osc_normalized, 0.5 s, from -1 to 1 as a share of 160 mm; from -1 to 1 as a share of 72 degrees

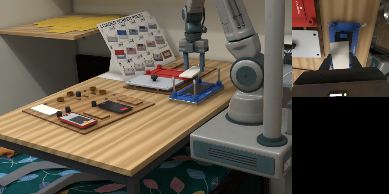R 391 -196 951, 0 0 -100, -99 -12 -1, 55. Base. Camera -539 1342 1461, 58 -75 -33, -80 -59 -7

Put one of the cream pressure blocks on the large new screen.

[-0.075, -0.061, -0.232, 0.005, 0.002, -0.074, 0.18, 0.000, 0.000, 0.000]
